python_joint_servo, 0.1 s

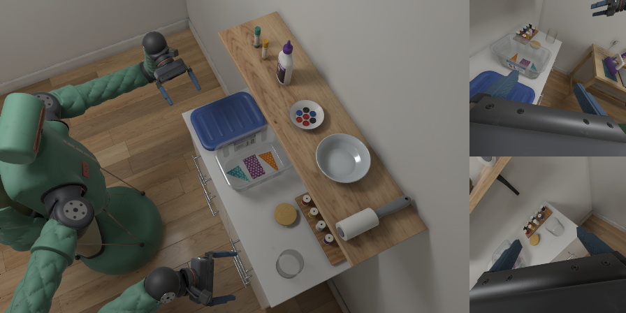R joints 54 126 -35 124 95 -48 -124, 505 -678 337, 80 -18 -57, -43 -83 -34, 110. L joints 63 21 -24 123 -92 87 11, 613 -22 300, 14 -88 -46, -97 -21 10, 110. Torso joints 521. Camera 486 -800 1402, 16 39 -91, 91 -42 -2
right.servo_j([0.947, 2.203, -0.605, 2.168, 1.654, -0.832, -2.158])
right.gripper.move(0.110)
left.servo_j([1.101, 0.360, -0.426, 2.148, -1.613, 1.512, 0.190])
left.gripper.move(0.110)
torso.move(0.521)

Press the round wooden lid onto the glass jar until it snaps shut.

right.servo_j([0.872, 2.161, -0.572, 2.188, 1.564, -0.827, -2.095])
